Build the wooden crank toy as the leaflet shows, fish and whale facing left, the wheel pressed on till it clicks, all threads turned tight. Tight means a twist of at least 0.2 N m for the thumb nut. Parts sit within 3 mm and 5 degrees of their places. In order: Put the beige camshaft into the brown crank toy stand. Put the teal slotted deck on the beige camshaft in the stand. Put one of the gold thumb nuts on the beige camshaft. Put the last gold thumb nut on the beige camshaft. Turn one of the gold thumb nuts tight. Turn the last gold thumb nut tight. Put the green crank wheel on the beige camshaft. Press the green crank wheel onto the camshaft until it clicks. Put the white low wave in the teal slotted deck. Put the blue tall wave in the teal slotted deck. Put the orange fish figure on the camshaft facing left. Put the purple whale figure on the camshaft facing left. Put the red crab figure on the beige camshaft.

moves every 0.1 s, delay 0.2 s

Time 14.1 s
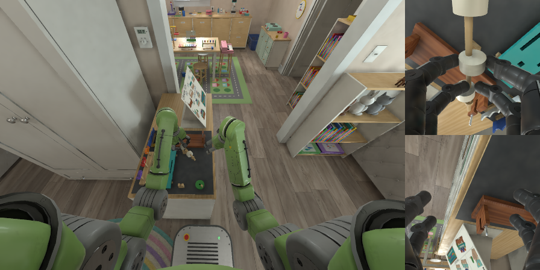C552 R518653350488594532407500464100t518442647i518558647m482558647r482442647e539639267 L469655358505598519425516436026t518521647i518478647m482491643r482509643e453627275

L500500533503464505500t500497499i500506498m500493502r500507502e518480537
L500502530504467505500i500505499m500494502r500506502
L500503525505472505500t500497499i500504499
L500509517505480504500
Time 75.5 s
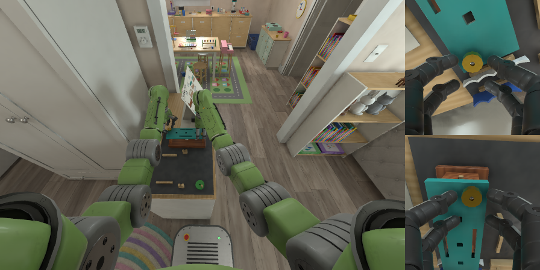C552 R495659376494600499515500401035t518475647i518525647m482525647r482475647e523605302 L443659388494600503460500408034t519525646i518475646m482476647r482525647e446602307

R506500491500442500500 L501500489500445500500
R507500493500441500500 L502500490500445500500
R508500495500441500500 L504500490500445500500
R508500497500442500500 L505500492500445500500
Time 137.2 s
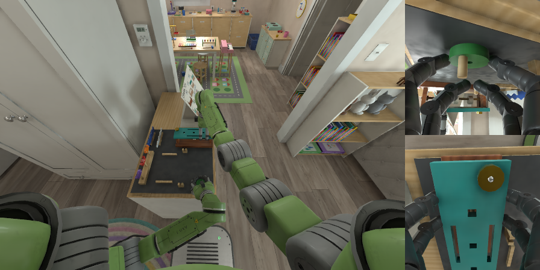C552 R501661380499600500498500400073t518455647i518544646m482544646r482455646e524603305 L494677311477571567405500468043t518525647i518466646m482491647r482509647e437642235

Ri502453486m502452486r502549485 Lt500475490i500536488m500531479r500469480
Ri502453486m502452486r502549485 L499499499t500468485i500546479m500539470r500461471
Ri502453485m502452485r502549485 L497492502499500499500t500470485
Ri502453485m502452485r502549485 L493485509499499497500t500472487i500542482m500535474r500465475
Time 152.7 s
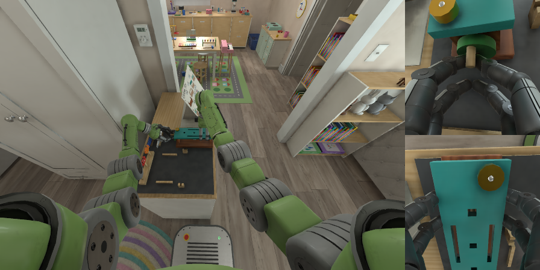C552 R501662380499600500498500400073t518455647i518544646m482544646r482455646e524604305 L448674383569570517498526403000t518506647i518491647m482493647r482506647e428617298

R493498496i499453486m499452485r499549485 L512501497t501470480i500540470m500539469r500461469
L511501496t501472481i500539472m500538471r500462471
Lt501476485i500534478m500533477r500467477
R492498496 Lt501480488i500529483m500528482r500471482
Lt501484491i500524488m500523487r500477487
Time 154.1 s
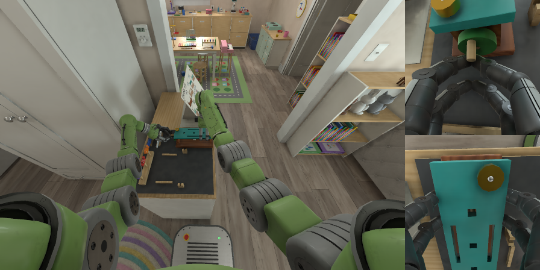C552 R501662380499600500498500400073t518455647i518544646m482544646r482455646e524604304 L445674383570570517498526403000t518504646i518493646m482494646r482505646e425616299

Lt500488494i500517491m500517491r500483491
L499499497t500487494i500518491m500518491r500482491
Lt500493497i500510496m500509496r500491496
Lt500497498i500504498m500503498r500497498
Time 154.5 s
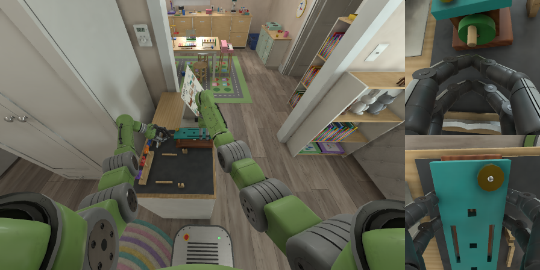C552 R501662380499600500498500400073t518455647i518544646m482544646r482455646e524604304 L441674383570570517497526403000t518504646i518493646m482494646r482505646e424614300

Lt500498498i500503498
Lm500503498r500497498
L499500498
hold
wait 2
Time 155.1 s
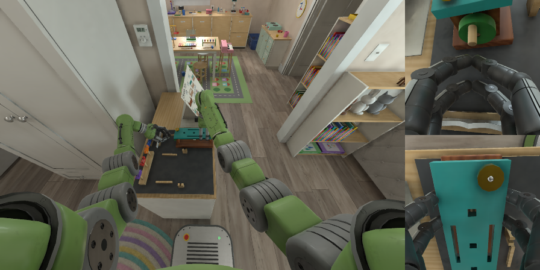C552 R501662380499600500498500400073t518455647i518544646m482544646r482455646e524604304 L441674383570570517497526403000t518505646i518492646m482493646r482506646e423614300

Lt500501499i500500499m500500499r500500499
Lt500515501i500487501m500487501r500513501
Lt500524501i500473501m500473501r500528501
Lt500531501i500470501m500470501r500531501
Li500479500
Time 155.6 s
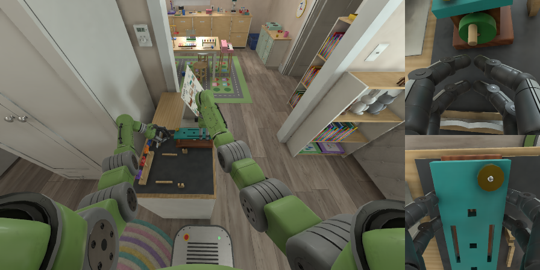C552 R501662380499600500498500400073t518455647i518544646m482544646r482455646e524604304 L441674383570570517497526403011t518513646i518487646m482487646r482512646e423614300

Lt500511499
Li500497500r500503500
Lm500499500
L504499496
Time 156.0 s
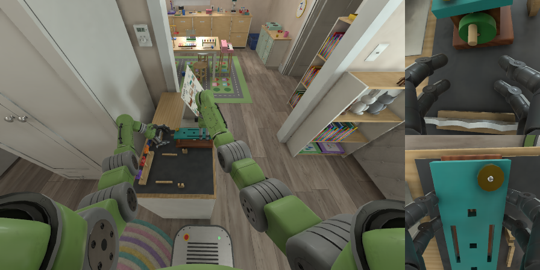C552 R501662380499600500498500400073t518455647i518544646m482544646r482455646e524604304 L441674383570570517497526403061t518539647i518461647m482462647r482538647e423614300

L511499494t500499500i500501500m500501500
L516499494
L516499495
L513500497
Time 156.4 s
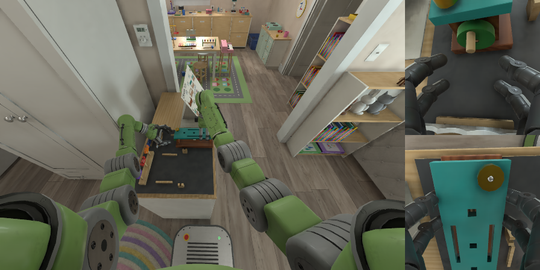C552 R501662380499600500498500400073t518455647i518544646m482544646r482455646e524604304 L444674382569570517497526403061t518539646i518461647m482462647r482538647e425615299

L509500497
L505499498
hold
L500500497
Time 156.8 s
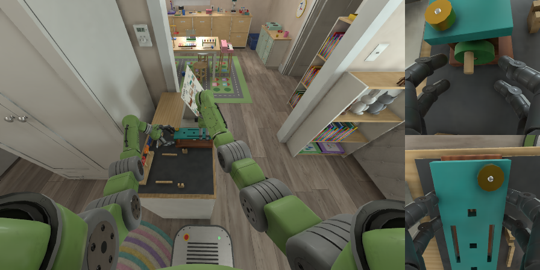C552 R501662380499600500498500400073t518455647i518544646m482544646r482455646e524604304 L449674382569570517497526403060t518538646i518462647m482462647r482538647e428618297

hold
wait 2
Lt500497500i500503500m500503500r500497500
Lt500495500i500505500m500505500r500495500
Li500505500m500505500r500495500
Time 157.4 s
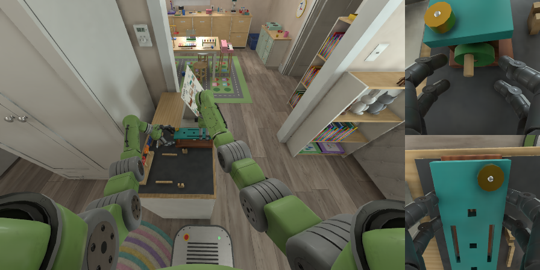C552 R501662380499600500498500400073t518455647i518544646m482544646r482455646e524604304 L450674382570570517497526403060t518538646i518462647m482462647r482538647e428618297

Lt500495500i500505500m500505500r500494500
Lt500495500i500506500m500505500r500494500
Lt500495500i500506500m500505500r500494500
Lt500495500i500506500m500505500r500494500
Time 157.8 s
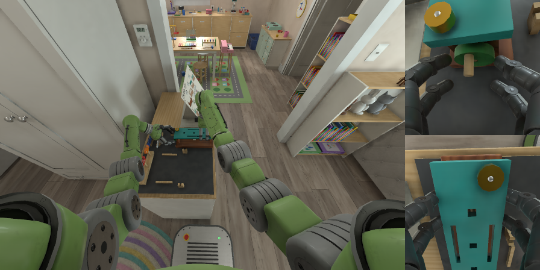C552 R501662380499600500498500400073t518455647i518544646m482544646r482455646e524604304 L450674382570570517497526403049t518532646i518467647m482468647r482532647e428618297

Lt501500500i500506500m500505500r500494500
Lt500501500i500501500m500505500r500494500
Lm500505500r500494500
Li500500499m500505500r500494499
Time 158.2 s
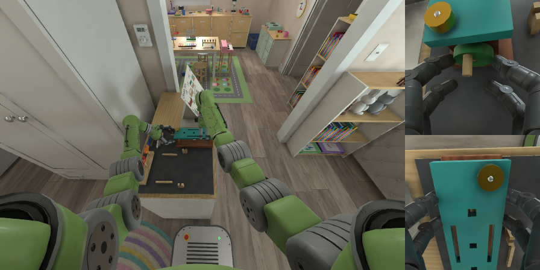C552 R501662380499600500498500400073t518455647i518544646m482544646r482455646e524604304 L450674382570570517497526403042t519530647i518472647m482473647r482525647e428618297

Lm500505500r500494499
Lm500505500r500494500
Lm500505500
Lm500505500r500495500
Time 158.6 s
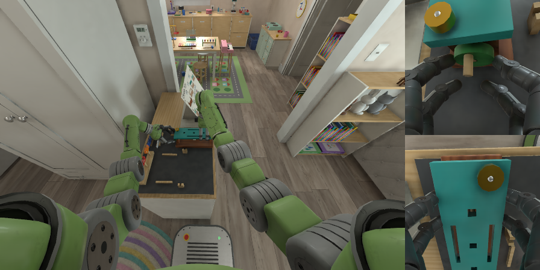C552 R501662380499600500498500400073t518455647i518544646m482544646r482455646e524604304 L450674382570570517497526403043t518531647i518472647m482479647r482518646e428618297

Lm500505500r500494500
Lm500506500r500494500
Lm500506500r500495500
Lm500506500r500494500
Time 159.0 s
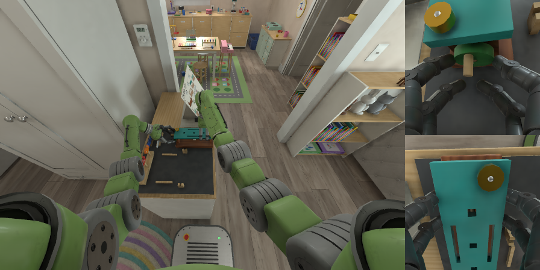C552 R501662380499600500498500400073t518455647i518544646m482544646r482455646e524604304 L450674382570570517497526403043t518531647i518472647m482485647r482512647e428618297

Lm500506500r500494500
Lm500506500
Lt500494499i500508499m500507497r500493497
Lt500482495i500525492m500523487r500477486
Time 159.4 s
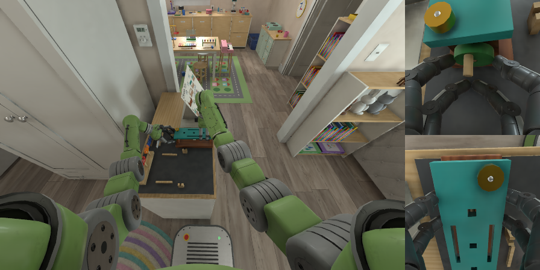C552 R501662380499600500498500400073t518455647i518544646m482544646r482455646e524604304 L450674382570570517497526403043t518531647i518472647m482492647r482506647e428618297

Lt500471489i500539481m500535474r500464473
L498499498t500468486i500543477m500538470r500461469
L497499498t500468486i500543477m500539470
L496499497i500543478m500538471r500461470
L496499497
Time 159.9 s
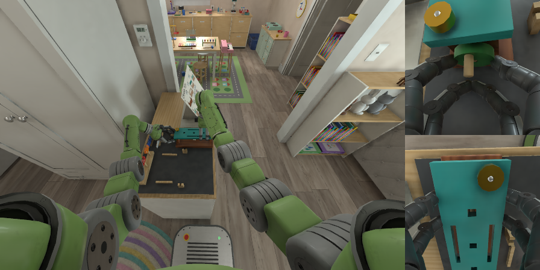C552 R501662380499600500498500400073t518455647i518544646m482544646r482455646e524604304 L449674382570570517497526403037t518528646i518475646m482495645r482504645e428618297

hold
hold
L497499497
hold
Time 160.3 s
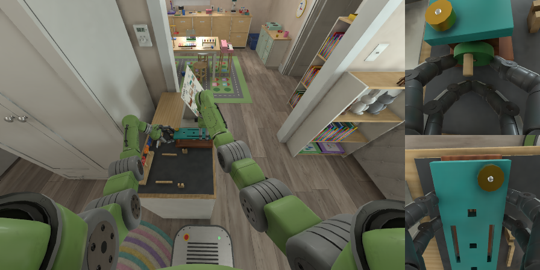C552 R500662380498600500498500400073t518455647i518544646m482544646r482455646e524604304 L449674382570570517497526403037t518528646i518474646m482495645r482504645e428617297

hold
hold
Lt501491497i500527484m500539471r500460470
Lt501496500
Lt500496499i500523486
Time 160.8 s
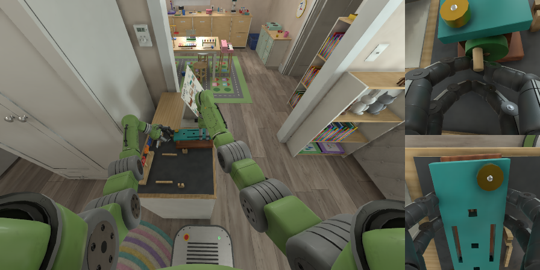C552 R501662380499600499501499400073t517455646i518544646m482545646r482456646e524604304 L448674383569570517498526403000t518503637i518493641m482495645r482504645e428617297

Ri499452485m499451485r499547485 Lt500497499i500522487m500538473r500462472
Ri499452485m499451485r499547485 Lt500507503i500508495m500520487r500481486
Ri499453485m499451485r499548485 L499501496t500524507i500484503m500488499r500514499
Ri499453485m499451485r499548485 Lt500532508i500470505m500469501r500533501
Ri499453486m499451485r499548485 L500500496t500531506i500467505m500468502r500533502
Ri499453486m499451485r499548485 Lt500524503i500479503
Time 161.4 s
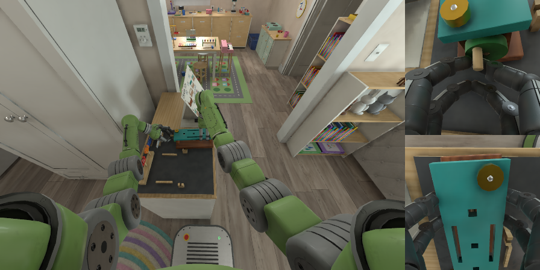C552 R501662380499600499501499400073t517455646i518544646m482545646r482456646e524604304 L448674383569570517498526403004t518511641i518491642m482494644r482505644e428617297

Ri499453486m499451485r499548485 Li500493500m500490500
Ri499452485m499451485r499548485 Lt500501500
Ri498452485m498451485r498548485 Lt500494499
Ri498453486m498451485r498548485 L498500497
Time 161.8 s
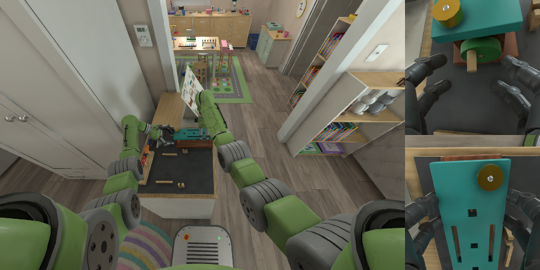C552 R501662380498600500500500400073t517455646i518544646m482545646r482456646e524604305 L448674382570570517498526403067t518544647i518461647m482463647r482537646e428617297

Ri498453486m498451485r498548485 L497499497
Ri498453486m498451485r498548485 L497499497
Ri498453485m498451485r498548485 L497500498
Ri498453485m498451485r498548485 L498500498
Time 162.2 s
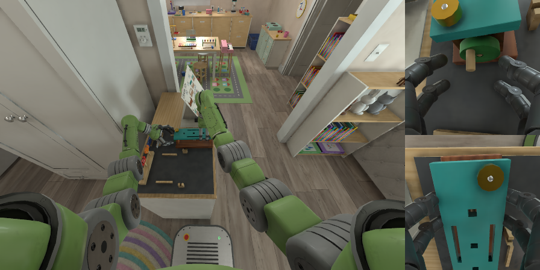C552 R501662380498600500500500400073t517455646i518544646m482545646r482456646e524604305 L448674382570570517497526403061t518539646i518462647m482462647r482538646e428617297

Rt501530494i498453486m498451485r498548485 L498500497
Ri498453486m498451485r498548485 L498500495500499500500
Ri498452486m498451485r498548485 L498500494
Ri498452485m498451485r498548485 L498499493500498500500
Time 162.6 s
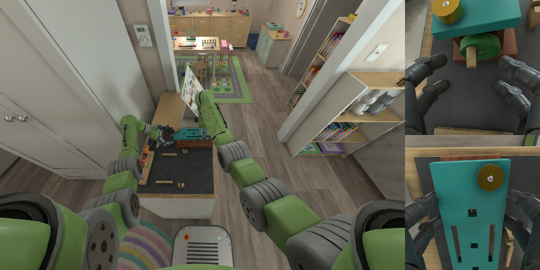C552 R501662380498600500500500400073t517455646i518544646m482545646r482456646e524604304 L447674382570570517497526403061t518539646i518462647m482462647r482538646e427617298

Ri498452485m498451485r498548485 L498499493
Ri498452485m498451485r498548485 L497500492500498499500
Ri498453485m498451485r498548485 L497500493500498499500
Ri498452485m498451485r498548485 L498501493500498500500
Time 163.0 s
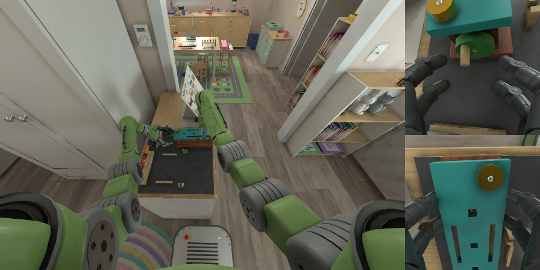C552 R501662380498600500499500400073t518455646i518544646m482545646r482456646e524604305 L446674380569570518500525403061t518539646i518462647m482462647r482538646e428619295

Ri498452486m498451485r498548485 L498500494
Ri498452486m498451485r498548485
Ri498452485m498451485r498548485
Ri498452485m498451485r498548485
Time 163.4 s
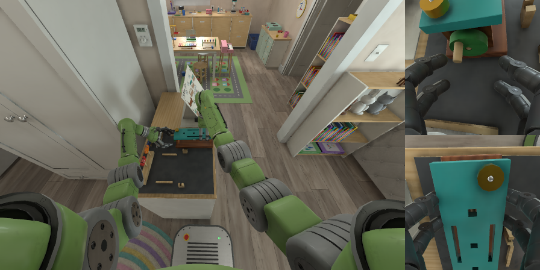C552 R501662380498600500499500400073t518455646i518544646m482545646r482456646e524604305 L445674378569570520502526403061t518539646i518462647m482462647r482538646e428621292

Ri498452485m498451485r498548485
Ri498452485m498451485r498548485 L500500498
Ri498452485m498451485r498548485
Ri498452485m498451485r498548485
Ri498452485m498451485r498548485 L500500497
Ri498452485m498451485r498548485
Ri498452485m498451485r498548485
Ri498452485m498451485r498548485
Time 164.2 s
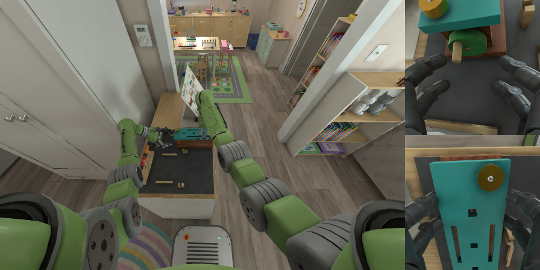C552 R501662380498600500499500400073t518455646i518544646m482545646r482456646e524604305 L445674378569570520502526403061t518539646i518462647m482462647r482538646e428621291

Ri498452485m498451485r498548485
Ri498452485m498451485r498548485 L500499501
Ri498452485m498451485r498548485 L501499505500502500500
Ri498452485m498451485r498548485 L505499504
Ri498452485m498451485r498548485 L509499501
Rt501529494i498452485m498451485r498548485 L511500498
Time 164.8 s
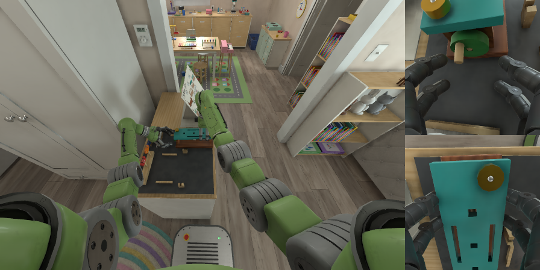C552 R501662380498600500499500400073t518455646i518544646m482545646r482456646e524604305 L446674379569570519501525403061t518539646i518462647m482462647r482538646e428620294

Ri498452485m498451485r498548485 L509499498
Ri498452485m498451485r498548485 L505499498
Ri497452486m498451485r497548485 L502500498
Ri497452486m497451485r497548485
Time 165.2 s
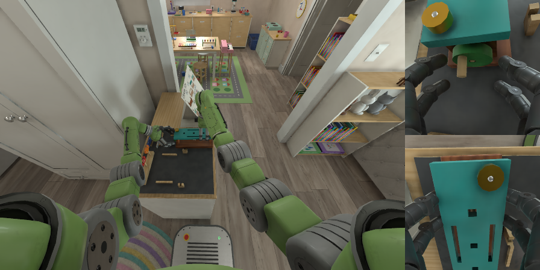C552 R501662380498600500499500400073t518455646i518544646m482545646r482456646e524604305 L450674380569570519500525403061t518539646i518462647m482462647r482538646e430620293

Ri497452486m497451485r497548485
Ri497452485m497451485r497548485 Lt500499500i500501500m500501500r500499500
Ri497452485m497451485r497548485 Lt500494500i500507500m500507500r500493500
Ri497452485m497451485r497548485 Lt500488500i500512500m500512500r500488500
Ri497452486m497451485r497548485 Lt500488500i500512500m500512500r500488500
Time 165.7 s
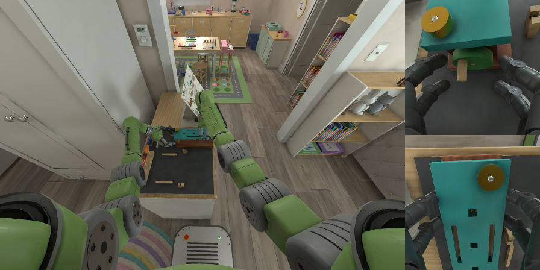C552 R501662380498600500499500400073t518455646i518544646m482545646r482456646e524604305 L451674380569570519500525403060t518538646i518462647m482463647r482538646e430620293

Ri497452486m497451485r497548485 Lt500495500i500504500m500503500r500497500
Ri497452486m497451485r497548485 Lt500491498i500516496m500514496r500487496
Ri497452485m497451485r497548485 Lt500479492i500533487m500529488r500472488
Ri497452485m497451485r497548485 Lt500469487i500545478m500539480r500461480
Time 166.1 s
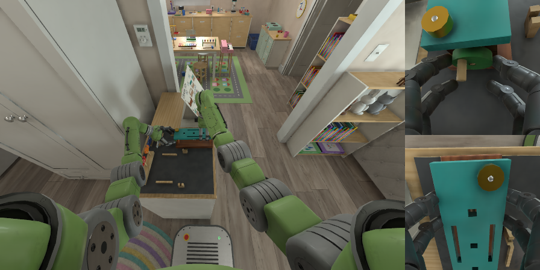C552 R501662380498600500499500400073t518455646i518544646m482545646r482456646e524604305 L451674380569570519500526403044t518530647i518469647m482473647r482527646e430620293

Ri497452486m497451485r497548485 Li500543479m500528485r500472485
Ri497452486m497451485r497548485 Lt500467486i500546478m500519491r500481491
Ri497452486m497451485r497548485 Lt500468487i500544479m500517492r500483492
Ri497452485m497451485r497548485 Lt500469488i500543481m500516493r500484493
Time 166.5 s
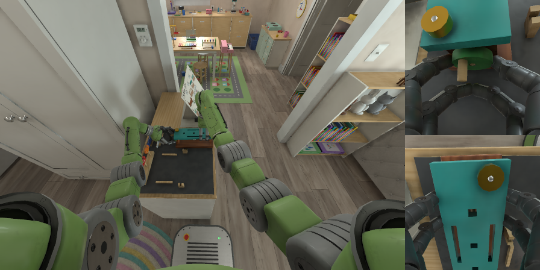C552 R501662380498600500499500400073t518455646i518544646m482545646r482456646e524604305 L451674380569570519500525403040t518528646i518472646m482495638r482505638e430620293

Ri497452485m497451485r497548485 Lt501471489i500541483m500514493r500485493
Ri497452486m497451485r497548485 L498499498t501473490i500538485m500512494r500488494
Ri497452486m497451485r497548485 L497499498t501475491i500536486m500510495r500490495
Ri497452486m497451485r497548485 L496500498t500476492i500534487m500508496r500492496
